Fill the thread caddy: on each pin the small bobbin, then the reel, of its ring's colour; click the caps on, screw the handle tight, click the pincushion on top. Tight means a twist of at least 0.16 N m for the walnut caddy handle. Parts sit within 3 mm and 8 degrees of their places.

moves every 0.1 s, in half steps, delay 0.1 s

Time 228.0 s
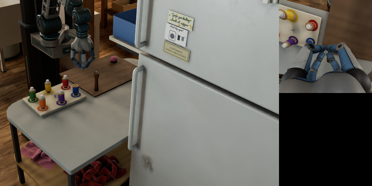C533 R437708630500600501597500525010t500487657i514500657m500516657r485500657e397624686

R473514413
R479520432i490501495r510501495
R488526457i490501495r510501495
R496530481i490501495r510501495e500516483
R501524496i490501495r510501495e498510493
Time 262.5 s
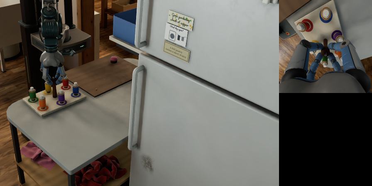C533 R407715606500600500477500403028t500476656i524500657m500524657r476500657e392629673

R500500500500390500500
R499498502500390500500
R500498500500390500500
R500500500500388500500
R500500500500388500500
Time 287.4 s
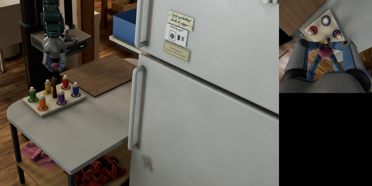C533 R408698608500600501443501418038t500472657i528500656m500529657r471500657e394626677

R493522485
R498522495
R500514500
hold
hold
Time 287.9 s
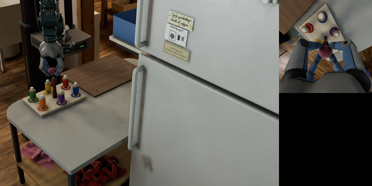C533 R407702605500600501443501418038t500472657i528500656m500529657r471500657e393627675

hold
hold
R499508502m501488495r513500495
R499518502m501488495
R500520500m501488496
R501518498m501488496
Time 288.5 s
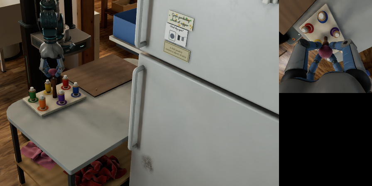C533 R407705606500600501443501418038t500472657i528500656m500529657r471500657e394627675

R502518501m501488496
R500518500m502488495
R500510500m502488495
Rm502488495
Rm502491496r509500496
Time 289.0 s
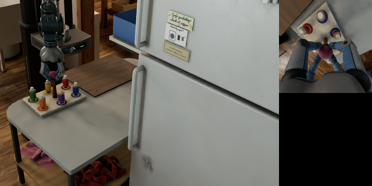C533 R408708606500600501443501418035t500473656i527500656m500527656r473500656e394628674

Rm502491496
Ri493500498m502491496
Rt500503499i497500499m501495498r505500498
Rt500501500i500500499m500500501r500500501
Rt500498500i502500500m500502500r498500500
Rt500496500i504500500m500504500r496500500
hold
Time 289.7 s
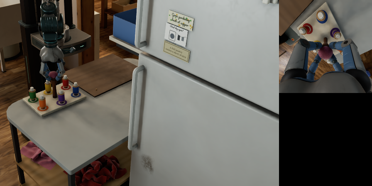C533 R408708606500600501443501418039t500471656i529500656m500529657r471500657e394628674

Ri502500500
hold
Rt500499500i501500500m500501500r498500500
R500494500t500498501i502500501m500502501
R500480500t500498501i502500501r498500501e492498503
R500470500t500498501i502500501m500502501r498500501
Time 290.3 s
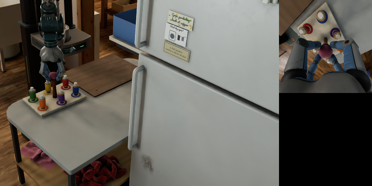C533 R408707605500600501443501418046t500468657i532500657m500532657r468500657e393628675

R499468502
R500476500500500500500
Rm500501500
R500496500
hold
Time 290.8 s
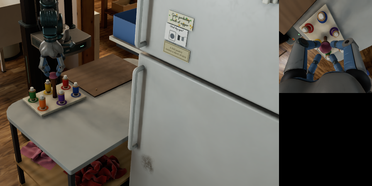C533 R407702605500600500443500418049t500466658i534500657m500534658r466500658e393627675

hold
hold
Rt500506500i494500500m500494500r506500500
Rt500504499i496500499m500495499r504500499
Rt500512495i482500493m500481493r518500493
Rt500505500i495500500m500495500r505500500
